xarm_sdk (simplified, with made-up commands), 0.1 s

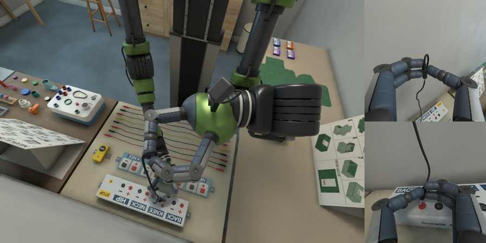R 602 61 79, 98 14 -12, 14 -99 -7, 0, tips 0 -11 127, 12 7 127, -12 6 132. L 606 71 586, 81 -58 -9, -58 -82 0, 3, tips 0 10 129, 12 -10 130, -12 -11 131. Base. Camera 664 124 810, -52 -10 -85, -28 96 6
right.set_servo_cartesian([602.2, 61.1, 78.5, -150.6, -82.0, -21.3])
right.set_gripper_position(0)
right.move_thumb(0.0, -10.7, 127.3)
right.move_index(11.5, 6.6, 127.5)
right.move_middle(-11.5, 5.8, 131.7)
left.set_servo_cartesian([606.0, 71.2, 585.8, 178.1, -84.9, -33.5])
left.set_gripper_position(21)
left.move_thumb(0.0, 10.0, 128.6)
left.move_index(11.5, -9.9, 130.4)
left.move_middle(-11.5, -10.6, 130.8)
base.move(0.0, 0.0, 0.0)

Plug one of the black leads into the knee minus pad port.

right.set_servo_cartesian([597.9, 61.0, 93.6, -150.4, -82.0, -21.5])
right.move_thumb(0.0, -4.7, 124.3)
right.move_index(11.5, 5.9, 127.2)
right.move_middle(-11.5, -2.2, 126.7)
left.set_servo_cartesian([605.8, 71.2, 585.9, 178.4, -84.8, -33.7])
left.set_gripper_position(0)
left.move_thumb(0.0, 2.9, 123.9)
left.move_index(11.5, -4.1, 127.2)
left.move_middle(-11.5, -4.0, 127.0)
base.move(-0.1, 0.0, 0.0)
